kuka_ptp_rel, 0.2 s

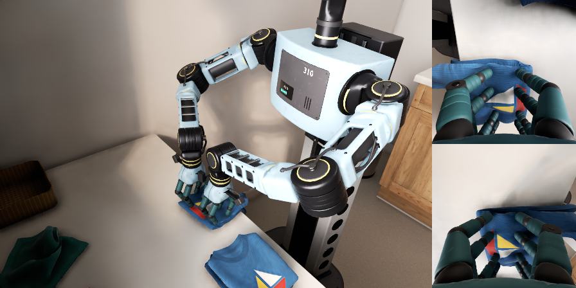R joints 60 30 -86 98 -116 81 52, 418 -68 25, -2 4 -100, -96 -28 0, 36, tips 19 -26 131, 19 26 131, -19 26 131, -19 -26 131. L joints 74 23 -105 102 -111 71 100, 381 27 24, 1 -4 -100, 96 28 0, 36, tips 19 25 131, 19 -27 131, -19 -26 131, -19 26 131. Torso joints 714. Base. Camera 728 643 759, -40 -73 -56, -89 46 3

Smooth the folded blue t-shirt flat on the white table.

R: PTP_REL {A1 -0.09, A2 -0.29, A3 0.03, A4 -0.30, A5 -0.51, A6 0.10, A7 1.56}
R: GRIP(35.9)
R: SET_thumb({thumb_x 1.0, thumb_y -0.4, thumb_z 0.9})
L: PTP_REL {A1 0.07, A2 0.01, A3 -0.03, A4 -0.72, A5 0.02, A6 -0.55, A7 -1.98}
L: GRIP(37.5)
